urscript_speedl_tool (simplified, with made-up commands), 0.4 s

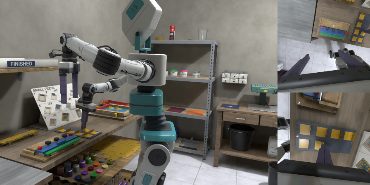R -348 460 1442, -14 99 6, -90 -15 40, 0. L -311 196 1036, 0 100 0, 7 0 100, 128. Base. Camera 1275, 0 15 99, 100 -3 0

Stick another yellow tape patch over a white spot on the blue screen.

right: speedl(in_tool([-0.030, 0.011, -0.029, 0.00, 0.00, 0.00]), a=5)
right: rq_move(255)
left: speedl(in_tool([0.000, 0.000, 0.000, 0.00, 0.00, 0.00]), a=5)
left: rq_move(0)
set_base([0.000, 0.000, 0.000])
